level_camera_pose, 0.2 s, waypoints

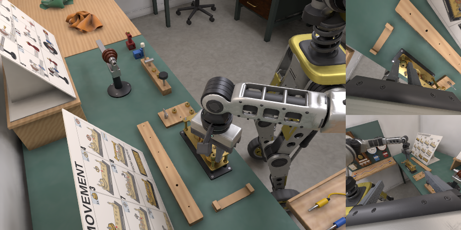R 61 341 943, 9 35 -93, -99 -1 -10, 110. L 70 593 405, 0 100 0, -79 0 61, 21. Base. Camera 1536, -4 73 68, 100 6 0
R515585486509535407401499490110 L518648351500600500421500561021 B500500500

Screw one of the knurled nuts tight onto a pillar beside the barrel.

L518648351500600500421500561000
